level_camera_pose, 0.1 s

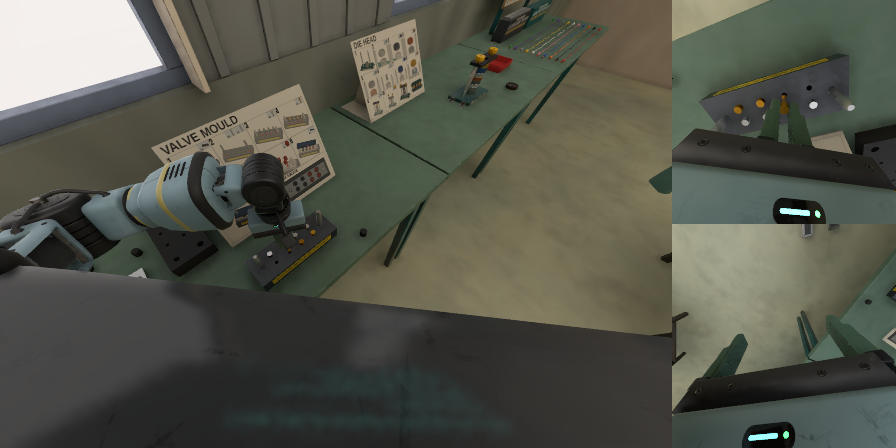R 421 172 170, 0 100 0, -99 0 11, 110. L -123 483 278, 0 100 0, -97 0 -24, 12. Base. Head 6 55. Camera 574, 0 82 57, 100 0 0
R605543292500600500401500511110 L469621319500600500403500476012 B500500500 E500500

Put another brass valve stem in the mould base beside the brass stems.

L469622319500600499403500476001
